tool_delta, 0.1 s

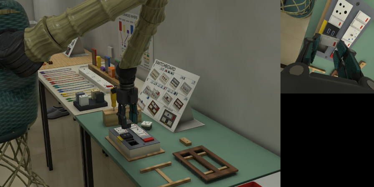R -65 650 1542, 0 100 1, 80 -1 59, 44. Base. Camera 789, -1 32 95, 100 2 0

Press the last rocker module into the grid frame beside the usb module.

R476497525500499517491 B500500500
